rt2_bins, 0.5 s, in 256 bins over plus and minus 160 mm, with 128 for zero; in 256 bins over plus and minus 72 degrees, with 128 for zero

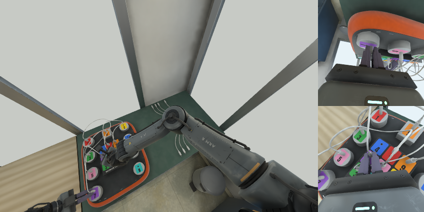R 501 216 943, 48 53 -70, 74 -67 0, 10. L 349 323 938, 6 -67 -74, 100 8 1, 10. Base. Camera 225 -33 1670, 51 -27 -82, -46 -89 0

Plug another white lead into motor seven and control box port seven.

0 127 127 125 128 128 128 255 127 128 125 128 128 128 255 128 128 128
